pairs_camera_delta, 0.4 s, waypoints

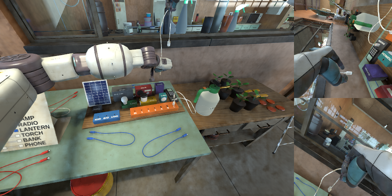R 118 -459 560, -5 53 85, -21 -84 51, 0, tips 24 49 134, 28 65 136, 9 56 79. L 95 -193 739, -11 2 99, -96 26 -11, 11, tips 21 -36 153, 23 -80 155, 9 -54 93. Base. Camera 574, 0 -75 -66

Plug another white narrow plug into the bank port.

R: position x=+0 y=+0 z=+1 rotation rx=+0.0 ry=-0.4 rz=+0.4 grip=+1 thumb thumb_x=+1 thumb_y=+6 thumb_z=-3 index index_x=+1 index_y=-5 index_z=-3 middle middle_x=+0 middle_y=-1 middle_z=+0 | L: position x=-9 y=+2 z=+15 rotation rx=+3.1 ry=-0.8 rz=+0.9 thumb thumb_x=+0 thumb_y=+0 thumb_z=+0 index index_x=+0 index_y=+0 index_z=+0 middle middle_x=+0 middle_y=-1 middle_z=-1 | base forward=+0 left=+0 turn_left=+0.0
